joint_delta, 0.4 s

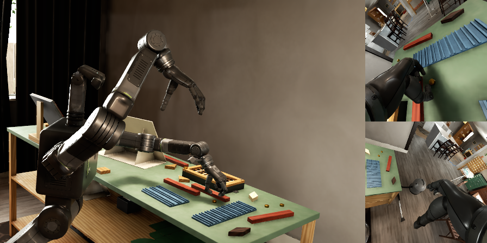R joints 136 44 -69 80 -90 115 -143, 423 -274 1361, 0 0 -100, 100 0 0, 96, tips 15 -12 123, 21 106 124, 4 106 125, -13 107 122, -28 104 102. L joints 72 45 -65 83 73 -58 2, 604 223 892, 2 -1 -100, -85 53 -3, 18, tips 17 -24 106, 17 -70 108, 6 -43 74, -10 -41 66, -21 -39 59. Torso joints 264. Base. Camera 424 -1570 1572, 0 98 -19, 100 1 7

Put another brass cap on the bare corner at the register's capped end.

R498501500502500499501500t500500500 L480496480487493538496501t500500500i500500500m500500500r500500500l501500500 T501 B500500500
